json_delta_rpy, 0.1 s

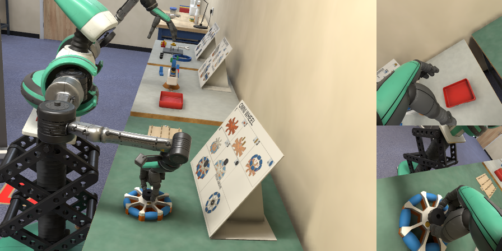R 310 -531 49, 0 0 -100, -39 92 0, 18, tips 14 24 124, 15 70 125, 7 44 72, -10 40 64, -21 39 58. L 420 329 348, 0 0 -100, -100 0 0, 96, tips 15 12 123, 21 -106 124, 4 -106 125, -13 -107 122, -28 -104 102. Base. Camera 171 -1469 663, 22 90 -38, 97 -18 13

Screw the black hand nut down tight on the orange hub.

{"right": {"position": {"x": 0.6, "y": 0.8, "z": -0.4}, "rotation": {"roll": -0.1, "pitch": 0.0, "yaw": -10.7}, "grip": 0.03, "middle": {"middle_x": 0.5, "middle_y": 0.1, "middle_z": -1.2}, "ring": {"ring_x": 0.0, "ring_y": 0.0, "ring_z": -2.1}}}
